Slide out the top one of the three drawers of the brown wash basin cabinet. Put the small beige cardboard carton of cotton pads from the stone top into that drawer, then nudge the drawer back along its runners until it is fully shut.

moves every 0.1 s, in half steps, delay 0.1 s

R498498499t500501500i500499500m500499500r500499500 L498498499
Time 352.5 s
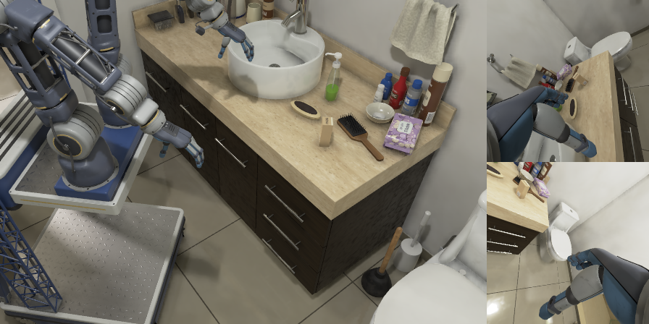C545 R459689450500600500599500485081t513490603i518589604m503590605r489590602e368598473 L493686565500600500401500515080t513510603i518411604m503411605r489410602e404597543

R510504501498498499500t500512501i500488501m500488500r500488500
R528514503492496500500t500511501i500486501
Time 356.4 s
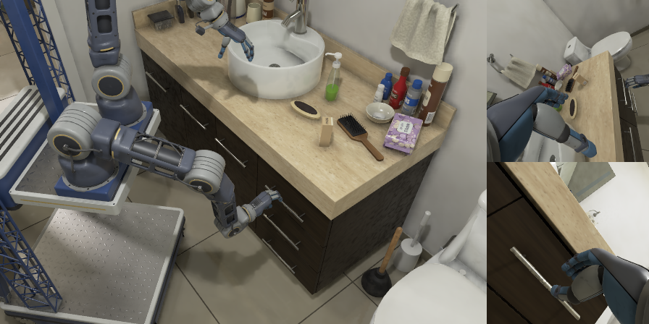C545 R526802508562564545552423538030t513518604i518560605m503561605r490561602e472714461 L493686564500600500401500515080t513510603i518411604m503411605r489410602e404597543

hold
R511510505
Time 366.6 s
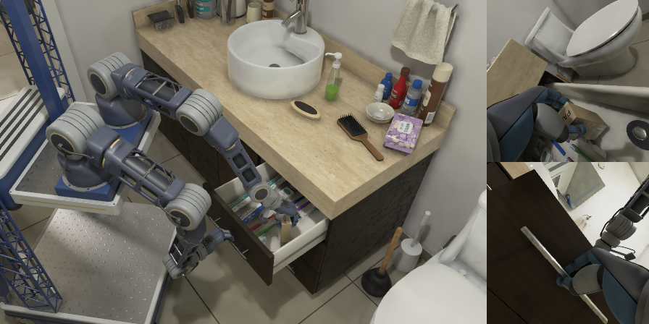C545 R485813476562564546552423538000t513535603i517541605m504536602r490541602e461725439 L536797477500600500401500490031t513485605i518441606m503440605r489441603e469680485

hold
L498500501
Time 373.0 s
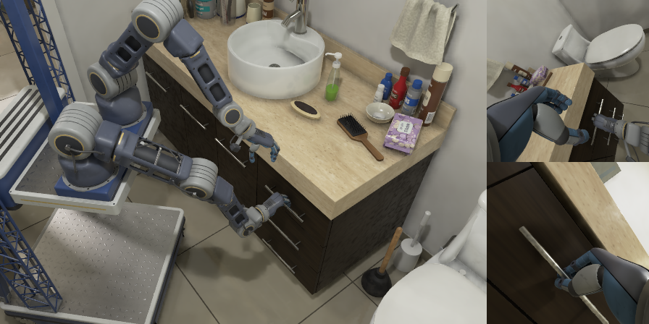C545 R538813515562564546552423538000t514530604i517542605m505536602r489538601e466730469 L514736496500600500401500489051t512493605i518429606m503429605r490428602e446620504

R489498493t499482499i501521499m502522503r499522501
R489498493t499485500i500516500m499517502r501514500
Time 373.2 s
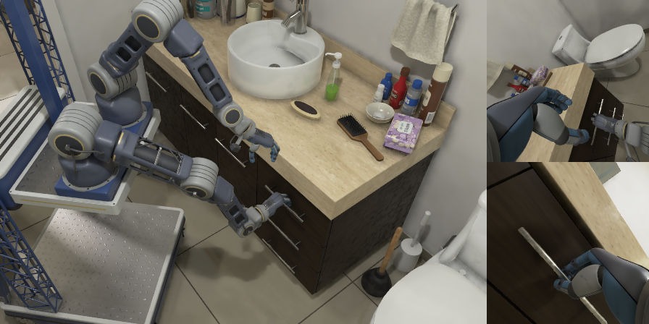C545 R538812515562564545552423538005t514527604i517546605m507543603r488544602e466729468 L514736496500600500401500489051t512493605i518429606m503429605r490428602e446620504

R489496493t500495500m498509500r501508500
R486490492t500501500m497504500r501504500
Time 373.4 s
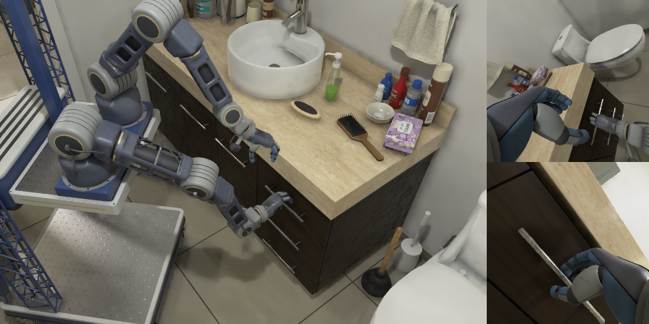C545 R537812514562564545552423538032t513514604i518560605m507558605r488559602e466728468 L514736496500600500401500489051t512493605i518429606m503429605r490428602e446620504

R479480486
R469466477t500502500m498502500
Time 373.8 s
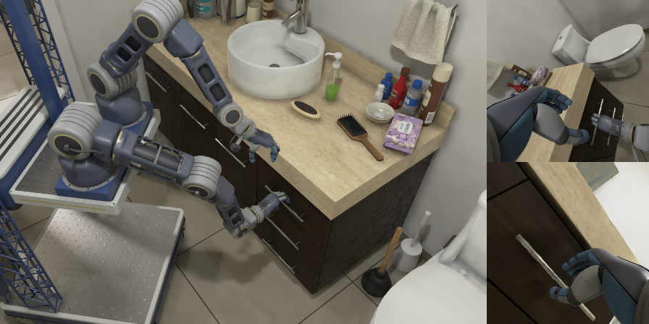C545 R533808511562564545552423538034t513515604i518562605m504562605r489563602e469722463 L514736496500600500401500489051t512493605i518429606m503429605r490428602e446620504

R446444461490500514500
R446444461488500515500
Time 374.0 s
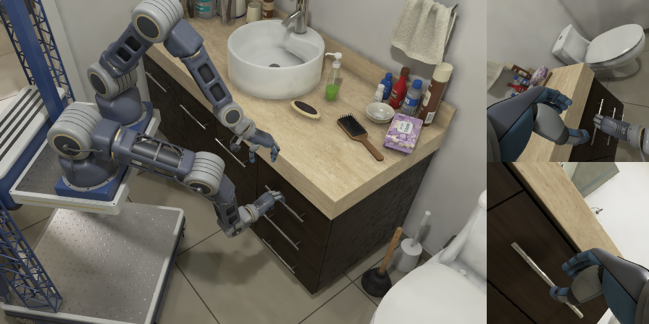C545 R527803507560568543555426540034t513516604i518562605m504563605r489563602e472713459 L514736496500600500401500489051t512493605i518429606m503429605r490428602e446620504

R450450464487500517500
R462460473490498514500
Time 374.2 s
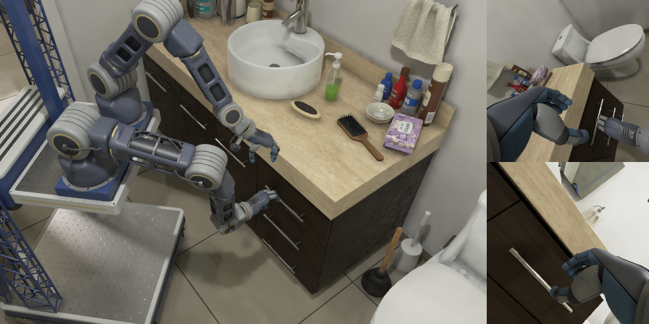C545 R521797502556573540559431543034t513516604i518562605m503563605r489563602e474702455 L514736496500600500401500489051t512493605i518429606m503429605r490428602e446620504

R474474483494498509500
R486486492
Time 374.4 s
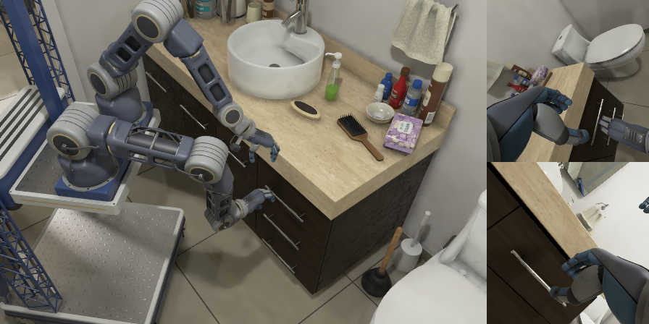C545 R517793499551577537562437546034t513516604i518562605m503563605r489563602e474694454 L514736496500600500401500489051t512493605i518429606m503429605r490428602e446620504

R494494498499500502500
hold
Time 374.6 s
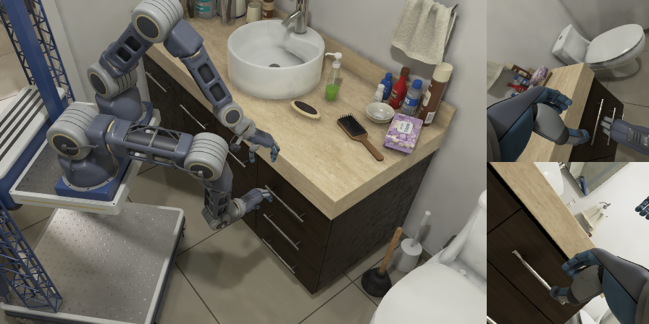C545 R515792498550579536563438547034t513516604i518562605m503563605r489563602e474692453 L514736496500600500401500489051t512493605i518429606m503429605r490428602e446620504

hold
hold
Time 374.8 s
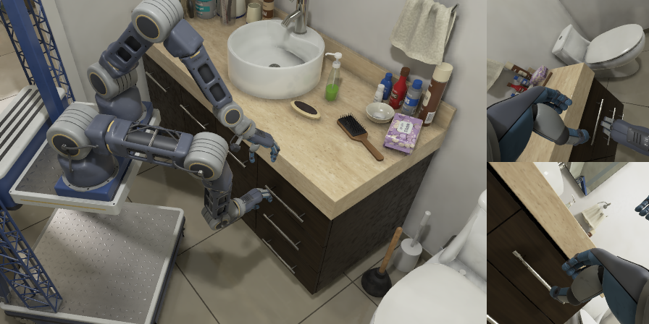C545 R515792498550579536564439547034t513516604i518562605m503563605r489563602e475691453 L514736496500600500401500489051t512493605i518429606m503429605r490428602e446620504

R500498500
hold
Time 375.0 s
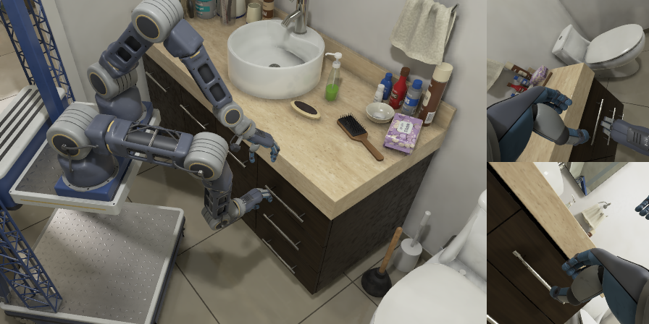C545 R515792498550579536564439547034t513516604i518562605m503563605r489563602e474691453 L514736496500600500401500489051t512493605i518429606m503429605r490428602e446620504

hold
hold
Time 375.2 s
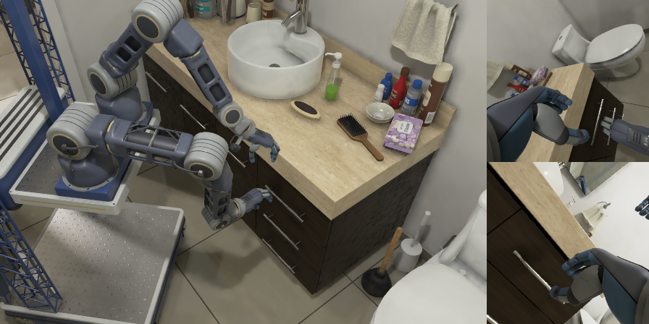C545 R515792498549579536564439547034t513516604i518562605m503563605r489563602e474691453 L514736496500600500401500489051t512493605i518429606m503429605r490428602e446620504

hold
hold
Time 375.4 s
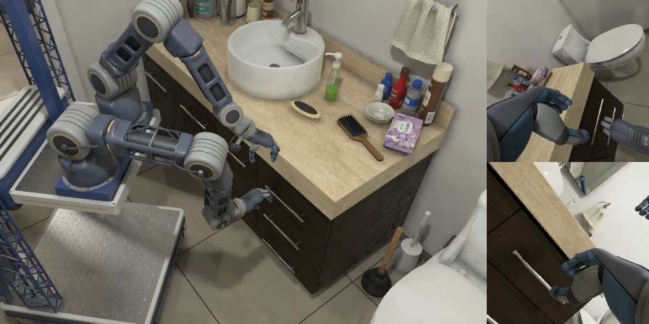C545 R515792498549579536564439547034t513516604i518562605m503563605r489563602e474691453 L514736496500600500401500489051t512493605i518429606m503429605r490428602e446620504

done
